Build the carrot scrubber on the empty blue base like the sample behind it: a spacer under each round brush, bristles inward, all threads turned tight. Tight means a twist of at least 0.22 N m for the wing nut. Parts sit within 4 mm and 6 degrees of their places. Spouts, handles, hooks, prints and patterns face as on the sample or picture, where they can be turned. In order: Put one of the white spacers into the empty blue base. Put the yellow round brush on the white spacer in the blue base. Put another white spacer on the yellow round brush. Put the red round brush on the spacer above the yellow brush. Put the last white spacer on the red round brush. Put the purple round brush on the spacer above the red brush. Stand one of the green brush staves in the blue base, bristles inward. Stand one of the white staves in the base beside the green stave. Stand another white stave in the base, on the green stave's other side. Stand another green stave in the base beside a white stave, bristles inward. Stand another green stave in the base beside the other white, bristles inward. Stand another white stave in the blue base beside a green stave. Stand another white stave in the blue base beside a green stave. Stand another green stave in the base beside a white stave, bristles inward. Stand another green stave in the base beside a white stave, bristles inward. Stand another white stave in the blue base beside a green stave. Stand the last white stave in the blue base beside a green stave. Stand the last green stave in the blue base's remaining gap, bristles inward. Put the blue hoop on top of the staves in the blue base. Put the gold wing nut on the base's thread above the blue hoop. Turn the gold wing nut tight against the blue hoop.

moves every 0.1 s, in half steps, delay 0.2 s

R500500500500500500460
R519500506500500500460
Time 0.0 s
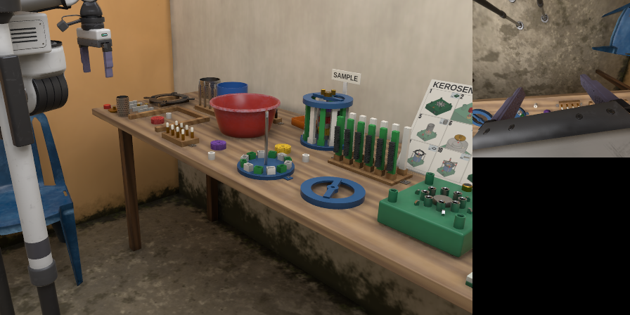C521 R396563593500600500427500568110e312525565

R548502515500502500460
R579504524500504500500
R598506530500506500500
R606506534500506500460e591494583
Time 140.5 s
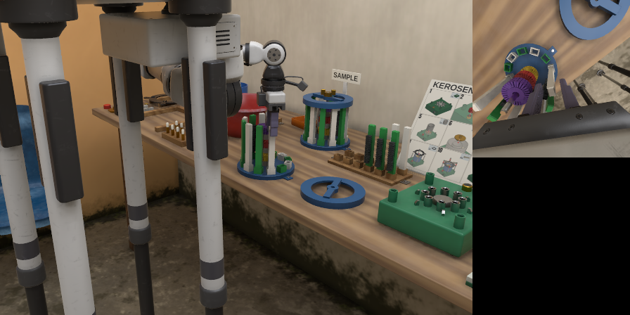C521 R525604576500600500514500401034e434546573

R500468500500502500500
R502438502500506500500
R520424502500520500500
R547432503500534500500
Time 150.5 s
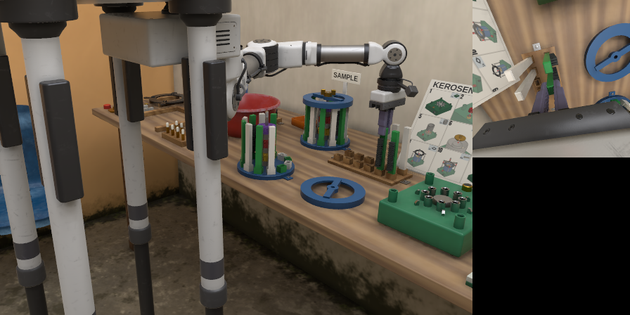C521 R607604576500600500422500438011e516549584

hold
R500474500
R498448500498502500500
R486432501498516500500
R468434503500534500500
R438448504500550500500
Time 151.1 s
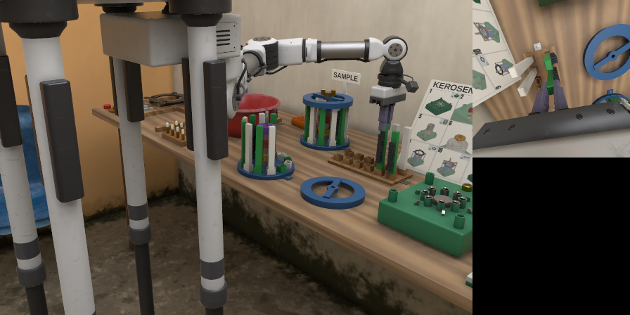C521 R607599576500600500421500438011e516546584

R410464507500560500500
R394482507500562498500
R388492507500560500500
R388498507500558500500e391518513
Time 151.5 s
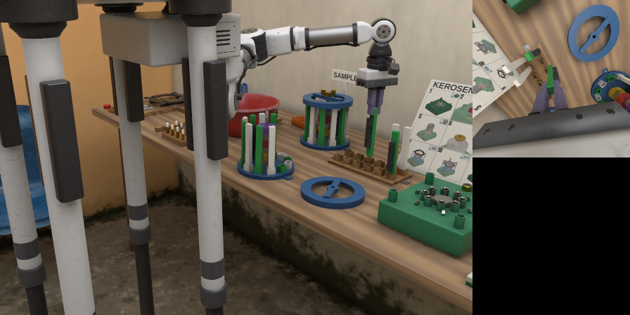C521 R596588576500600500406500466011e506542586

R388498507500556500500e388502503
R388500505500556500500e389490495
R388500505500556502500e388492489
R388502505500556500500
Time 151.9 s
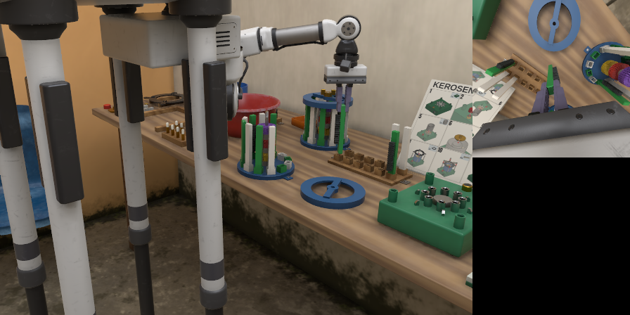C521 R573587578501600500400501507011e483543589

R388506507500556500500e387504473
R390512507500560500500e390498465
R396522506500562502500e396510462
R420534504500556502500
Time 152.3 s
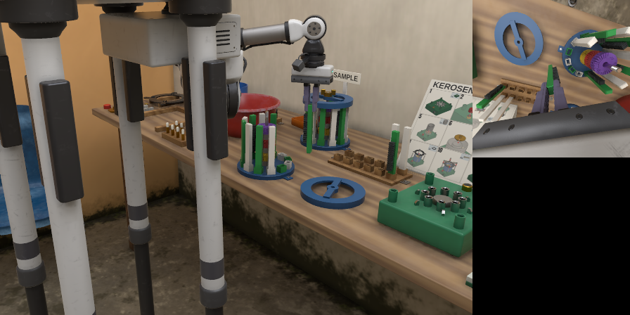C521 R550588579501600500411501545011e460543585

R450542503500546500500
R478530500500528500500
hold
hold
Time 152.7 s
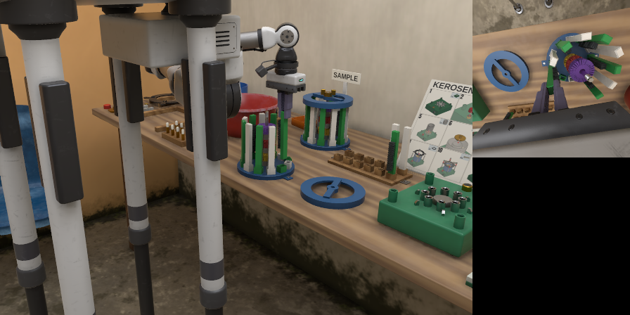C521 R533594580501600500435500576011e443548579

R500500500
R500502500
R500510498
R502518498
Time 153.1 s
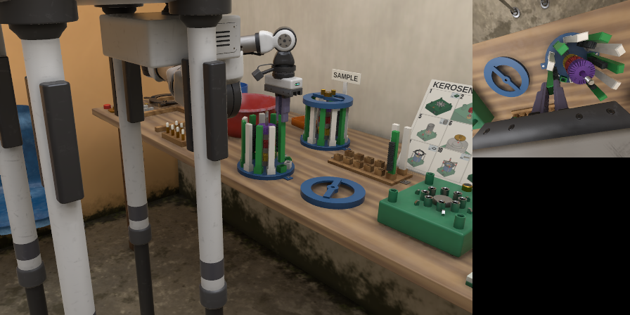C521 R532595580500600500438500579011e442549578

R502524498
R502526498
R502530500
R500532500
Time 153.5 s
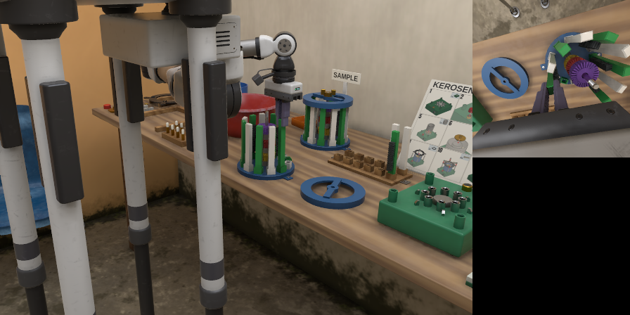C521 R533599579501600500438500579011e442551579

R500520500
hold
hold
R500506498498500502523
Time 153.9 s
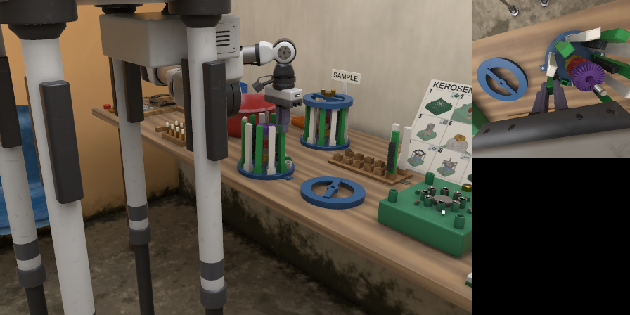C521 R533603579501600500438500579011e441553579

hold
hold
hold
hold
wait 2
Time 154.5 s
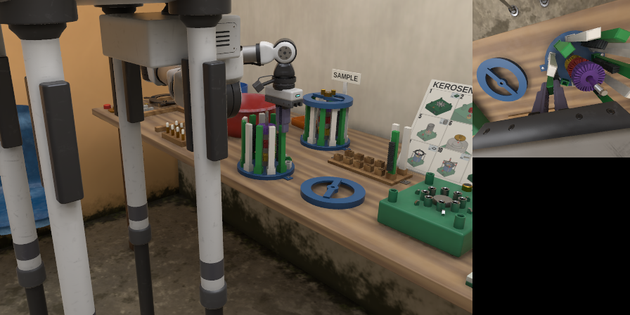C521 R533603579500600500438500579011e442553579

R500504500
R500500500500500500500
hold
hold
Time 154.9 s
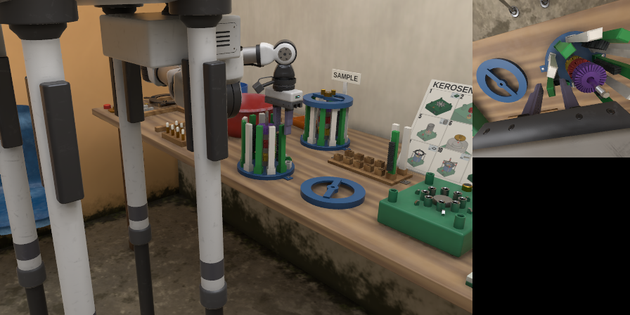C521 R532604579500600500438500579034e442553579

hold
R500470500500498500500
R502440502500492500500
R520426502500474500500
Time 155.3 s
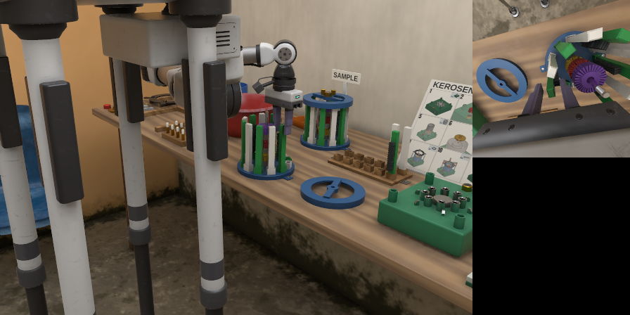C521 R532604579500600500438500579034e442553579

R544434502500456500500
R575450505500442500500
R597466506498438500500
R609482507498438500500
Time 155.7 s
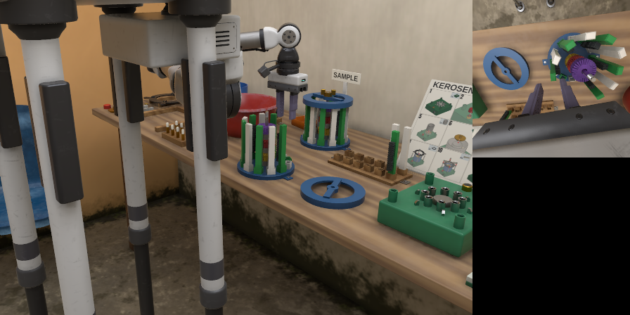C521 R537591579500600500426500567034e446545580

R613492507500440500500
R615498504500444500500
R615500504500446500500
R613506507500448500500
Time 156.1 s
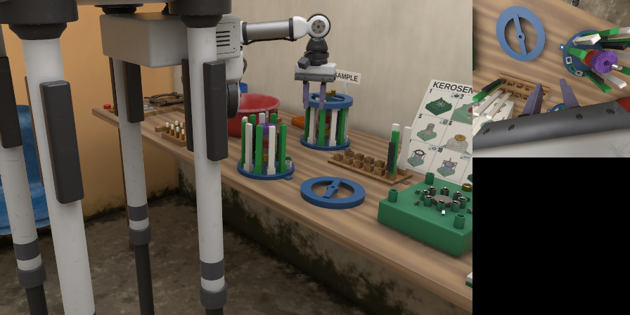C521 R558586581500600500404500529034e467537586

R611508509500448500500
R611510507500448500500
R609512507500450500500
R607516507502452500500
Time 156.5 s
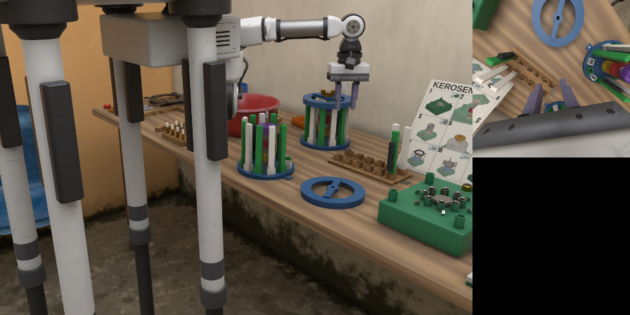C521 R581587582500600499400500492034e491534587

R603518508502452500500
R601524506500454500500
R593532505500458500500
R567544505500470500500
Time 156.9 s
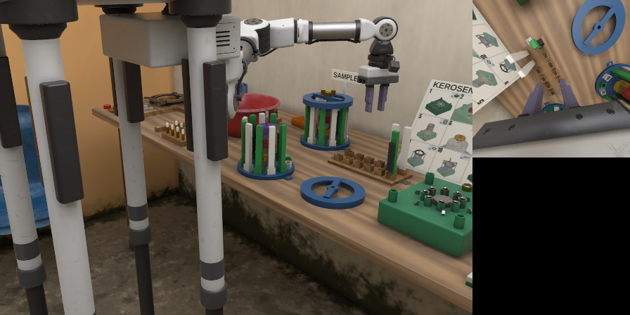C521 R601588583500600500408500462034e513535583

R539554504502482500500
R514560503
R504556502502498500466
R500536502
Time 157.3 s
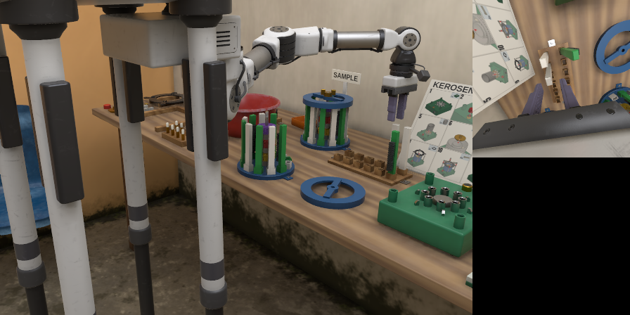C521 R617595584500600499420499439034e528540577

R500514500500500498500
hold
hold
hold
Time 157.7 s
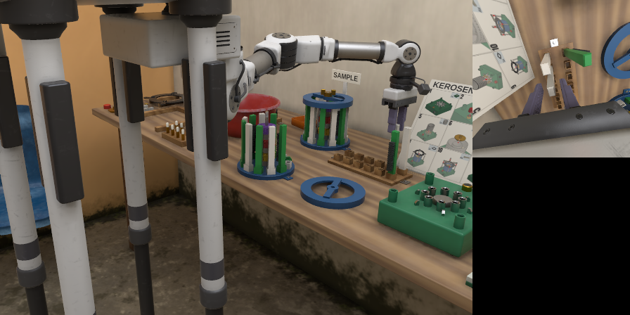C521 R619604585500600500422500438034e528544578

hold
hold
R498500500
hold
hold
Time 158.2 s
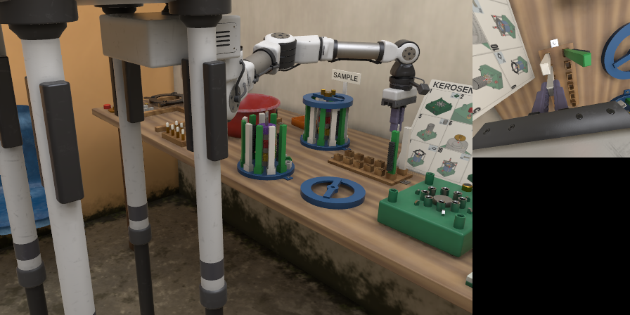C521 R619604585501600500422501438011e528544578

hold
R500472500
R496444500
R479426506
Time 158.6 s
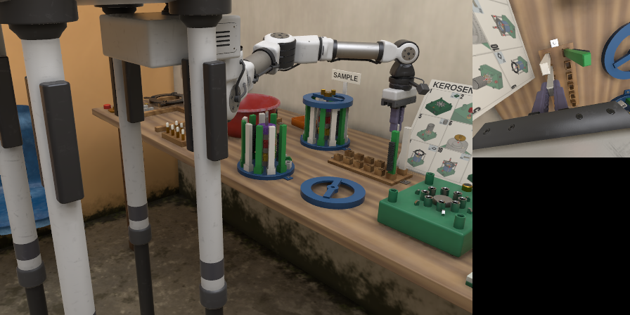C521 R618604585501600500422501438011e527544578

R455432513
R424450522
R400468526
R386484530
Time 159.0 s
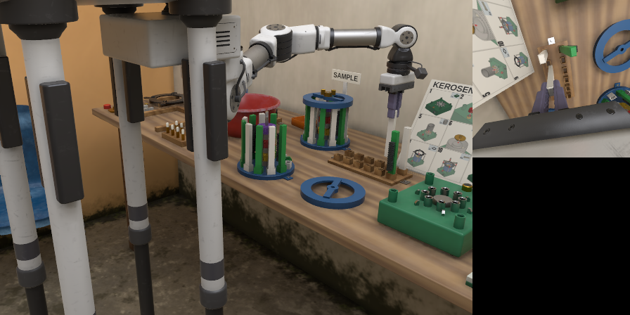C521 R614591586501600500422501438011e523537579

R382494528
R380498528
R382498530500500500500
R382500530
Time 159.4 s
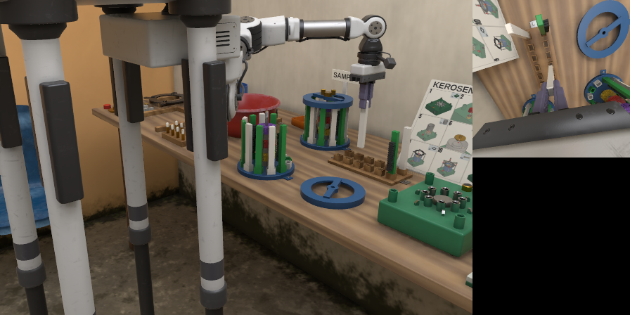C521 R592587591500600500422500438011e501533585

R382500530
R382500530
R382502530
R382508530500502500500
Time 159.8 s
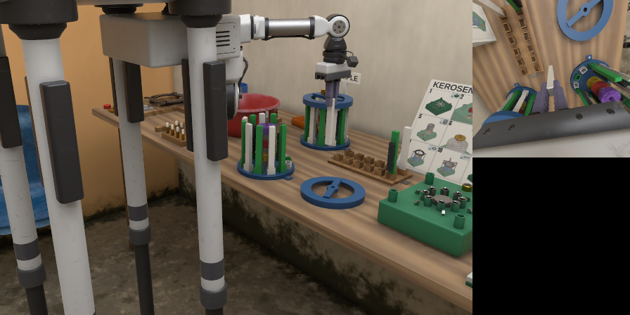C521 R568587597501600500422500438011e477533586

R388518527
R414534521
R445546514
R475534507
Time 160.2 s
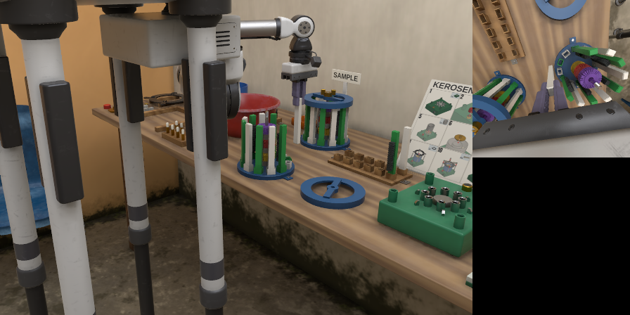C521 R544589603501600500421500438011e455534582

hold
hold
R500500500
R500502500
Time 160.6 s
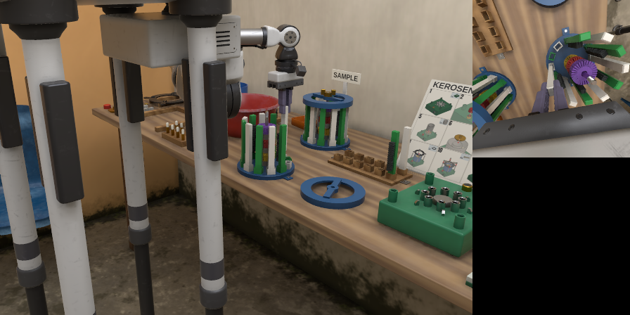C521 R536596605500600500421500439011e449538580

R498510500
R498518500
R498524502
R500526502
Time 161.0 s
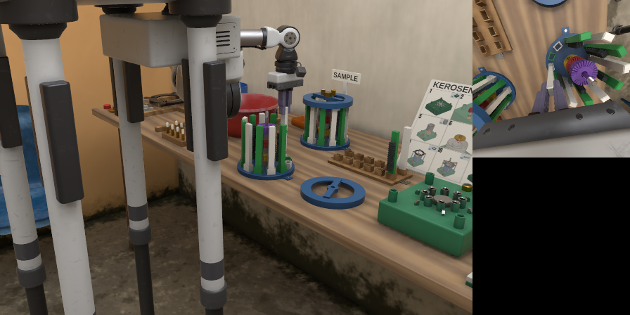C521 R536596605500600500421500439011e449538580

R500530500
R502530500
R500520500
hold
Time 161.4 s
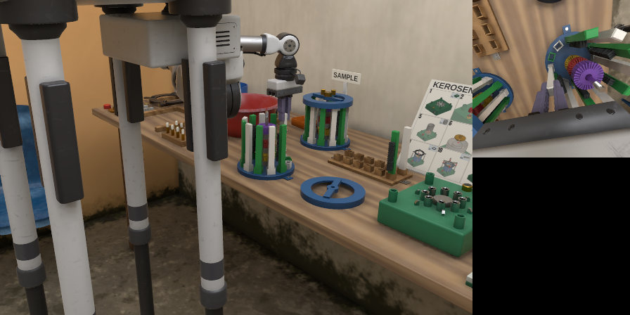C521 R536603605500600500421500438011e448540580

hold
R502504500500500500523
hold
hold
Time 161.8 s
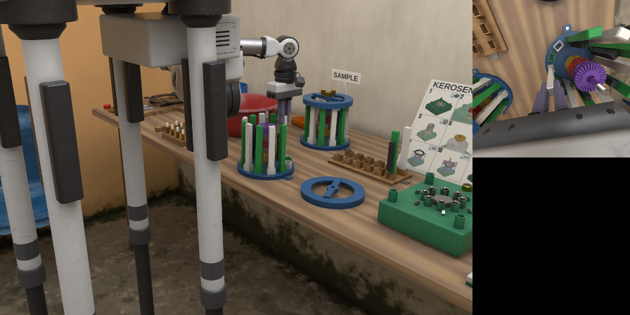C521 R536604605500600500421500439011e448541581

hold
hold
hold
hold
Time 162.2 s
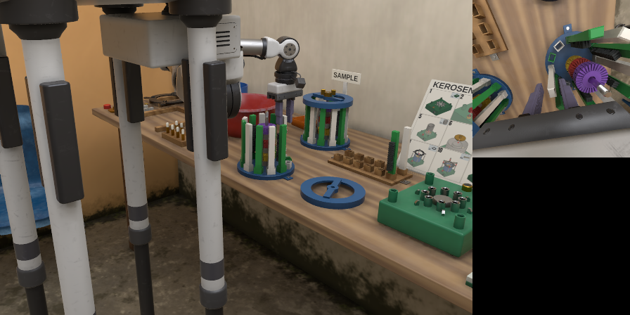C521 R536604605500600500421500439034e449542581

hold
R498468500
R502438498
R523424492
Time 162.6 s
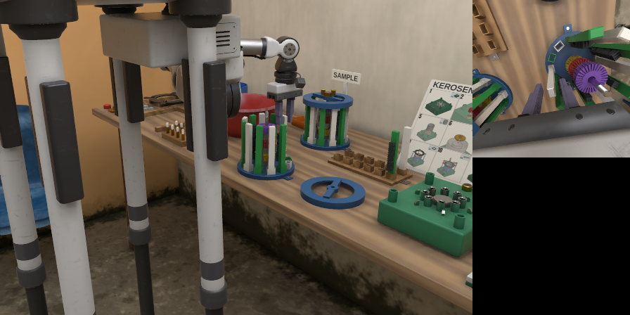C521 R536604605500600500421500439034e448542581

R551432483
R582450476
R601468468
R611484465
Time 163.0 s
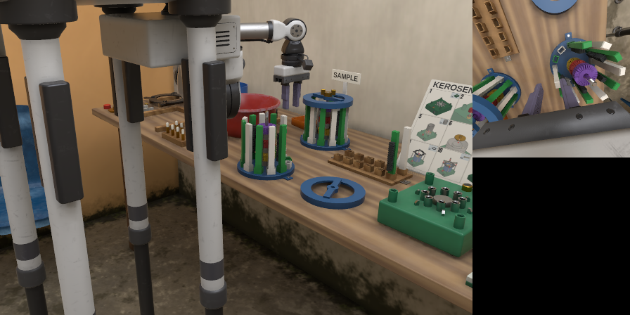C521 R543590603500600500421500438034e452535581

R613492464
R613498464500498500500
R615502462
R615504462500500500500
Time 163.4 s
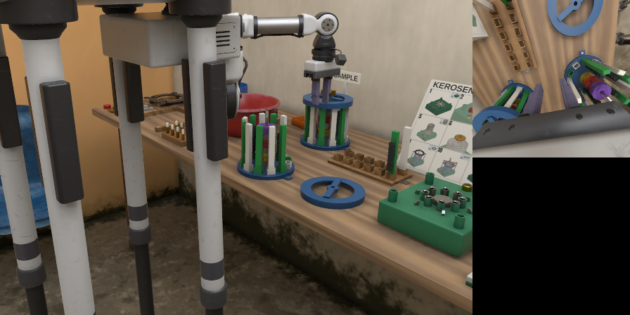C521 R566586596500600500421500438034e472532585

R613506462
R611508465
R609510465500500500500
R607514465
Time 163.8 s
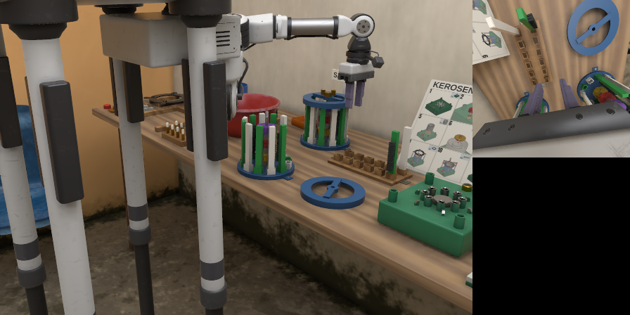C521 R589587588500600500422500438034e496532586

R605516467
R601522470
R595528470
R572540477
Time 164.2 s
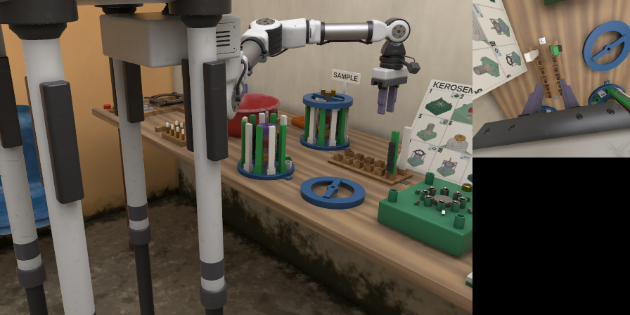C521 R609589582499600500422499438034e518535580

R545548485
R518558496
R506556499
R500538502
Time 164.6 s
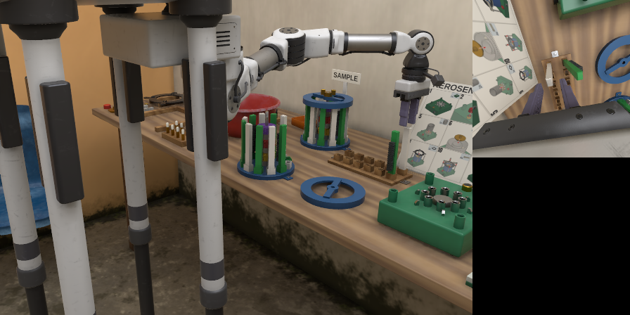C521 R624598577500600500422500438034e533540574

hold
hold
R498500500500500500466
R500500500
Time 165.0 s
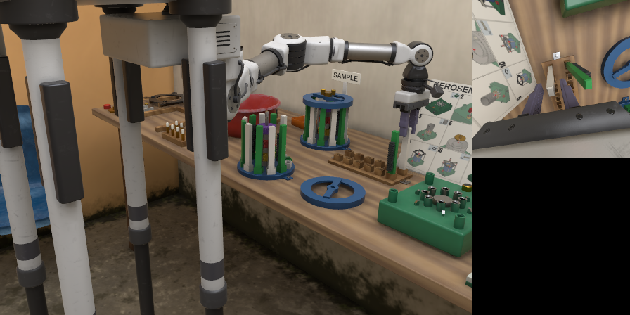C521 R625604577500600500422500438034e534544574

hold
hold
hold
hold
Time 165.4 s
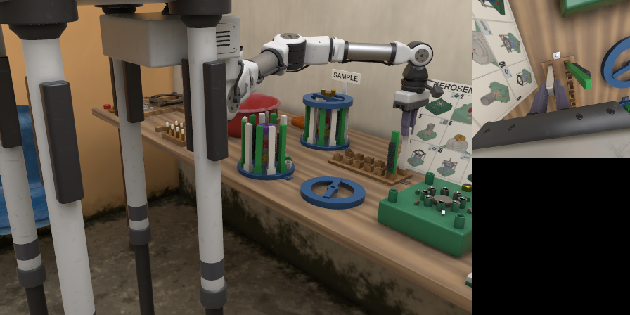C521 R625604577500600500422501438012e534544574

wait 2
R500474500
R496448500
R484432502498510500500
R466434505500520500500
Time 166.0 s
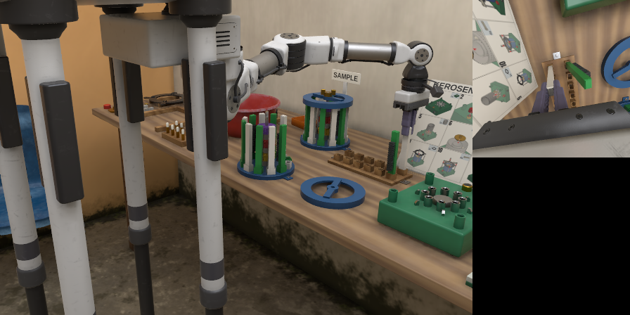C521 R625604577500600501422501438011e534543574

R437448510500530500500
R409464513500536500500
R393480515500538500500
R391490515500536500500
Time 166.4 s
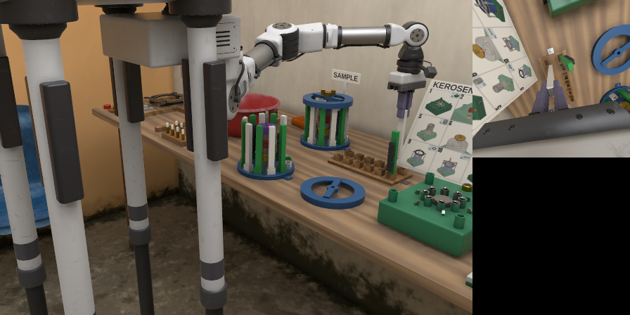C521 R618590578500600500415500448011e527536577

R389498515498534500500
R389500515498532500500
R387500513500532500500
R389500513500532500500
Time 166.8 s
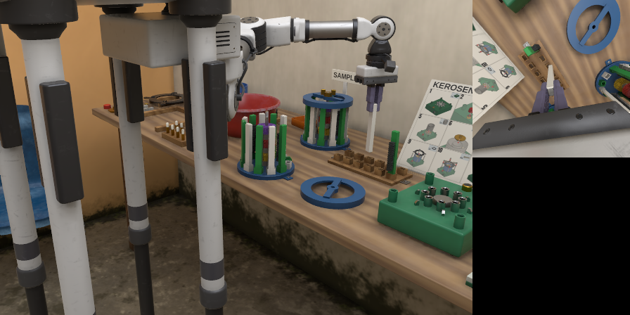C521 R596587581500600501404501472011e505534585

R389498513500532500500
R389500515498534500500
R389502515500534500500
R389504515500534502500
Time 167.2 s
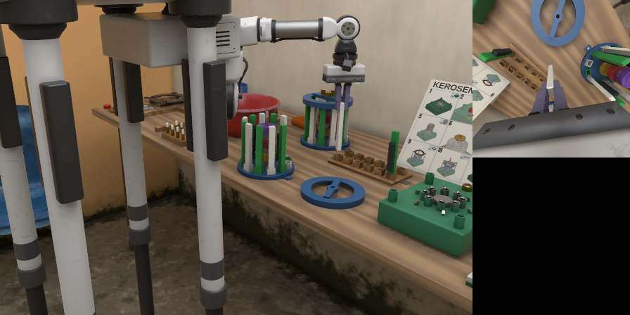C521 R573587583501600501400501494011e482534587

R391510513500534502500
R397520512500536500500
R421536510500534500500
R448542505500528500500
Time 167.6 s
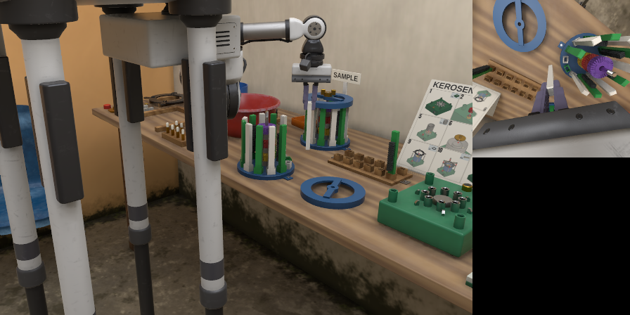C521 R550588586500600500402500518011e459538584

R476530502500516502500
R492512501
hold
hold
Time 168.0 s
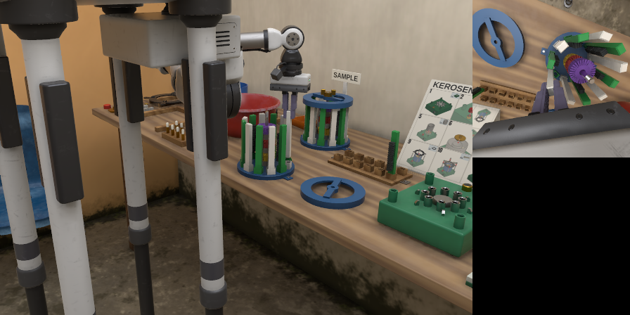C521 R538595587500600500407500537011e447544580

R502510498
R504520496
R504526496
R502526498
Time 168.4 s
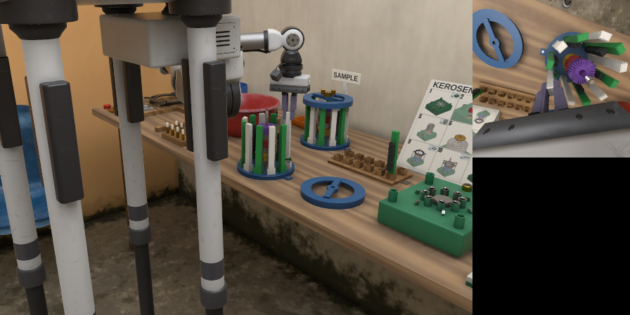C521 R538596587500600500407500537011e447544581

R500528500
R500530500
R500520500
R500508500498500500500
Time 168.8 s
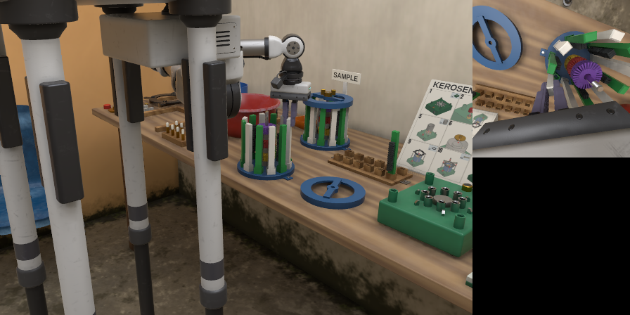C521 R538602587500600501407500537011e447546581

hold
hold
R500504498498500500523
hold
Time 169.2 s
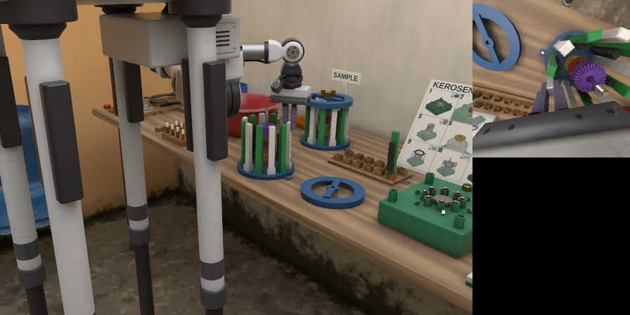C521 R538604587500600500407500537011e447548581

hold
hold
R500500500
hold
hold
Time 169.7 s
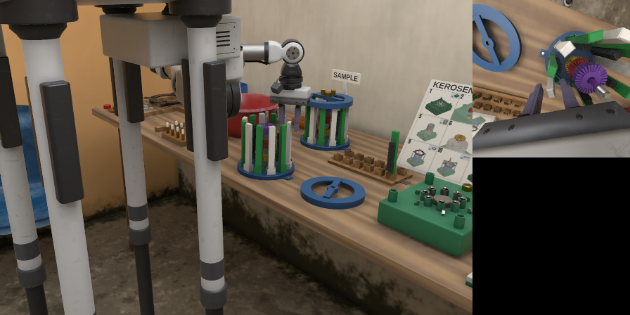C521 R538605587500600500407500537034e447548581

hold
R500468500500498500500
R504438500500494500500
R522424496500480500500
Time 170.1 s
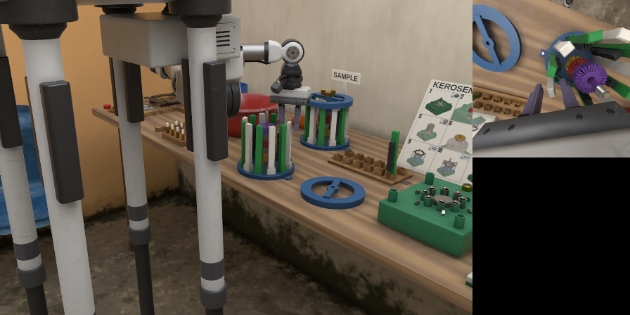C521 R538604587500600499407500537034e447548581

R545430487500464500500
R574448480500456500500
R598466474500454500500
R612484471500454500500
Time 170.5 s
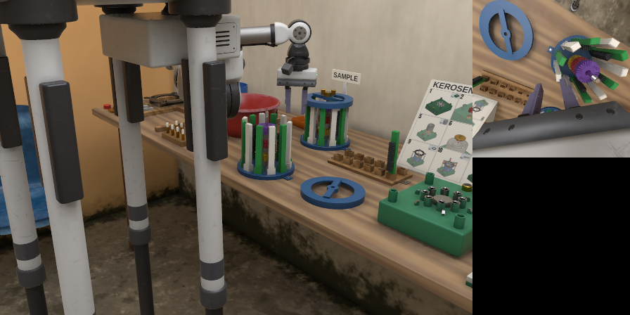C521 R544589585500600500402500520034e452540582

R614494470500456502500
R612500473500458500500
R612504473500460500500
R612506471500462500500
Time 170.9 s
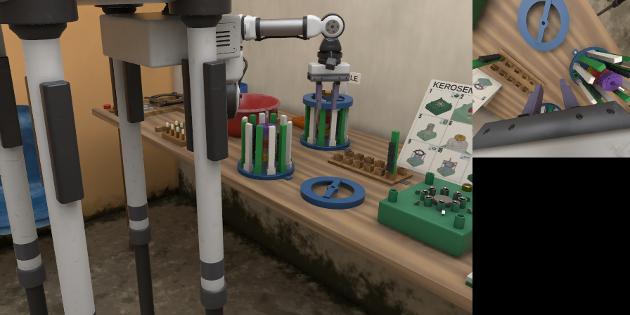C521 R564586580500600500400500492034e474533586

R612510471500462500500
R608514473500464498500
R604516473500464498500
R600522474500466500500
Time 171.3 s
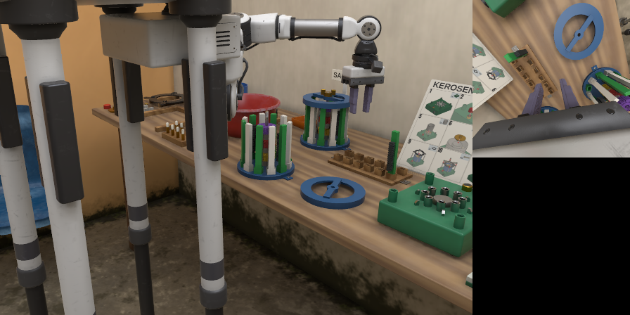C521 R587587574499600500406499465034e497531585

R594530476500468500500
R569542483500476500500
R541552490500486500500
R518558498500494498500
